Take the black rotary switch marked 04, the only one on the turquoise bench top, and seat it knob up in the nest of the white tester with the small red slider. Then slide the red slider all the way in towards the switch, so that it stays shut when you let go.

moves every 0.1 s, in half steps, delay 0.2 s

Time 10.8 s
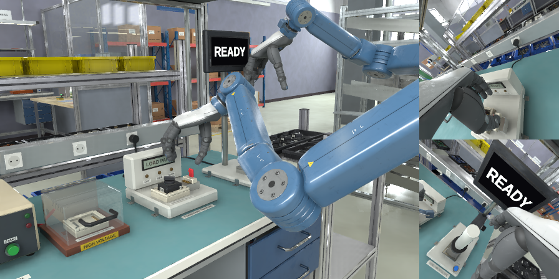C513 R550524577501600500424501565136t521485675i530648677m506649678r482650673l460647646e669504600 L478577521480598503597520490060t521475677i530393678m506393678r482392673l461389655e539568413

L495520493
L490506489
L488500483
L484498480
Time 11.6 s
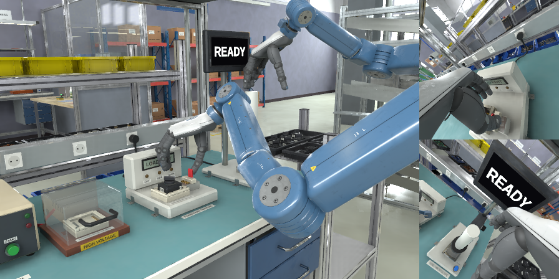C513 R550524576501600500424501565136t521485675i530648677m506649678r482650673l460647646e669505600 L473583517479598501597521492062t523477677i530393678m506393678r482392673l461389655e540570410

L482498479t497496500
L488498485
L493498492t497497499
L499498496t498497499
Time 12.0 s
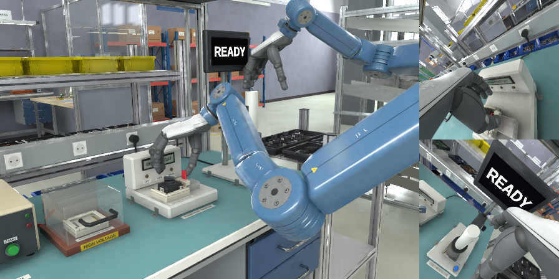C513 R550524576501600500424501565136t521485675i530648677m506649678r482650673l460647646e669505600 L469583513480598501598520492061t522475677i530393678m506393678r482392673l461389655e539569407

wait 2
L499496496t497496500
hold
L504496501
L509496507e497494510
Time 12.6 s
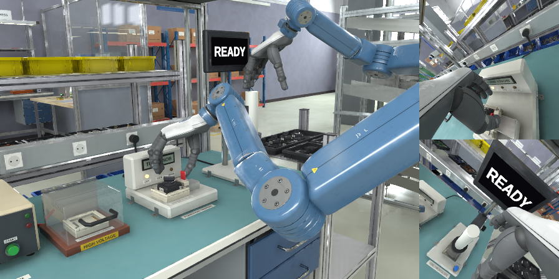C513 R550524576501600500424501565136t521485675i530648677m506649678r482650673l460647646e669505600 L469583512480598501598520492061t522475677i530393678m506393678r482392673l461389655e539569406

L516488514t497496499
L523476515
L531458504t501501500
L535440485t502503501
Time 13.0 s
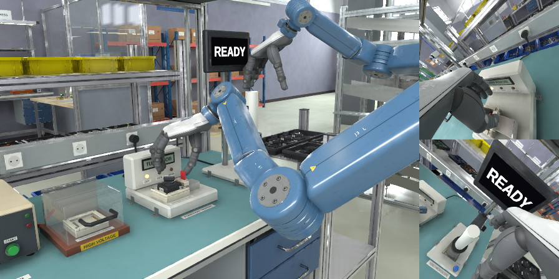C513 R550524576501600500424501565136t521485675i530648677m506649678r482650673l460647646e669504600 L471582514479598502597521492057t519471676i530393678m506393678r482392673l461389655e539569407

L539428461
L540426439t501502500
L532430418e483484453
L526436408e483482442
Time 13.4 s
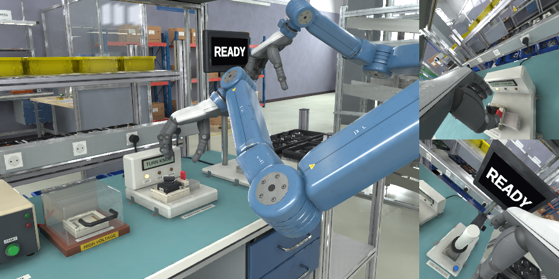C513 R550524577501600500424501565136t521485675i530648677m506649678r482650673l460647646e669504600 L478570509478598502597522492059t521474677i530393678m506393678r482392673l461389655e538567407

L519452406e490488438
L515470412e495494440
L509486435e498496454
L507494459
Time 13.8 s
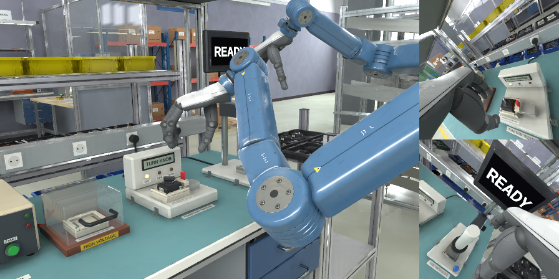C513 R550524576501600500424501565136t521485675i530648677m506649678r482650673l460647646e669504600 L483558491478598503597522492060t521474676i530393678m506393678r482392673l461389655e535565394

hold
L504498494
hold
hold
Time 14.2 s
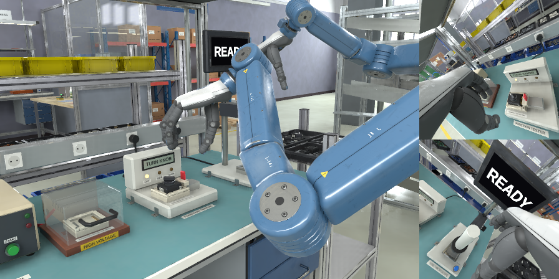C513 R550524576501600500424501565136t521485675i530648677m506649678r482650673l460647646e669505600 L484557483479598502597521492060t521474676i530393678m506393678r482392673l461389655e535565385

hold
hold
hold
hold
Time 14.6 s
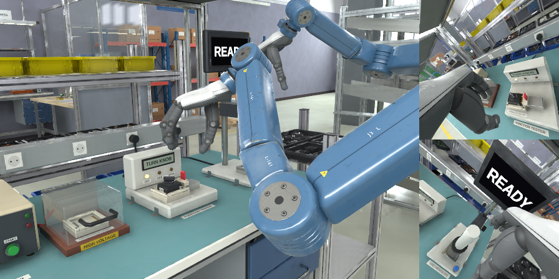C513 R550524576501600500424501565136t521485675i530648677m506649678r482650673l460647646e669505600 L484557483479598501597521492060t521474676i530393678m506393678r482392673l461389655e535565385

hold
hold
hold
hold
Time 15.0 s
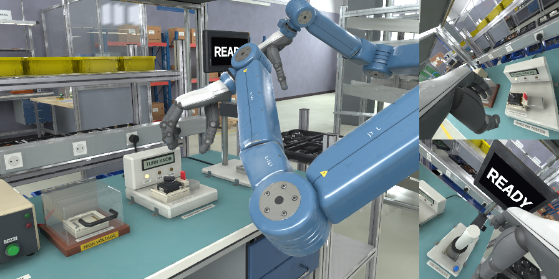C513 R550524576501600500424501565136t521485675i530648677m506649678r482650673l460647646e669505600 L484557483479598501597521492060t521474676i530393678m506393678r482392673l461389655e535565385

done
